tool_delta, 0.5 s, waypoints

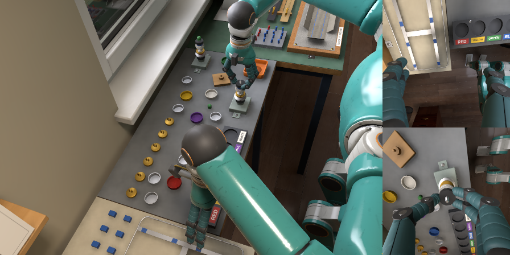R 79 721 772, 0 100 0, 85 0 -52, 18, tips 0 -18 145, 12 18 146, -12 17 146. L -25 659 311, 0 100 0, 50 0 86, 126, tips 0 75 145, 12 -74 147, -12 -74 147. Base. Camera 834, -8 77 64, 99 11 0

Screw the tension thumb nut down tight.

R502501500500500626485t500514494i500491497m500490496 L500500500 B500500500
